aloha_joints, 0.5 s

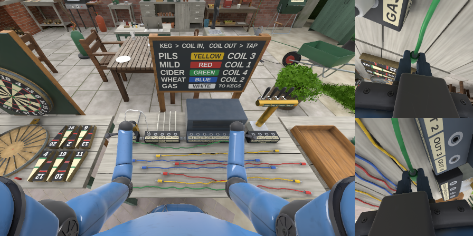R joints 16 16 82 -21 -88 -93, 534 -426 86, 7 -40 -92, 97 -20 16, 15. L joints 10 16 82 -26 -90 -91, 538 394 86, 5 45 -89, -98 -16 -13, 15. Torso joints 796. Base. Head 0 50. Camera 107 0 877, 64 0 -77, 0 -100 0
[0.174, 0.276, 1.426, -0.448, -1.565, -1.586, 0.16, 0.272, 0.279, 1.437, -0.371, -1.530, -1.623, 0.16, 0.796, 0.000, 0.000, 0.000, -0.001, 0.880]

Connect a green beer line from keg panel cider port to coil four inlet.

[0.196, 0.249, 1.681, -0.253, -1.732, -1.455, 0.00, 0.363, 0.231, 1.712, -0.099, -1.690, -1.478, 0.00, 0.796, 0.000, 0.000, 0.000, 0.000, 0.880]
